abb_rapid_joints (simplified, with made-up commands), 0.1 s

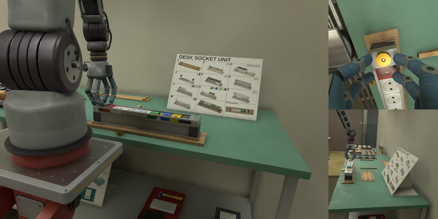R joints -16 15 139 -7 28 32, 621 79 99, -1 -6 -100, 98 -18 0, 35, tips 18 -25 146, 18 25 146, -18 24 146, -18 -25 146. Torso joints 392. Base. Camera -65 -368 322, 91 27 -30, 30 -95 4
MoveAbsJ [-15.9,15.0,139.1,-7.1,27.6,32.5], v10, fine, tool0;
g_MoveTo 34.6;
Set_thumb [17.9,-25.4,146.0];
Set_index [18.4,25.2,146.4];
Set_middle [-18.4,24.4,146.2];
Set_ring [-18.4,-24.7,146.4];
Set_torso [391.5];
Set_base [0.0,0.0,0.0];

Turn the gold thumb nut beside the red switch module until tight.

MoveAbsJ [-16.0,15.1,139.0,-8.9,26.3,11.0], v80, fine, tool0;
g_MoveTo 34.8;
Set_thumb [17.8,-25.9,146.3];
Set_index [18.4,25.8,146.7];
Set_middle [-18.4,24.7,146.3];
Set_ring [-18.4,-24.4,146.6];
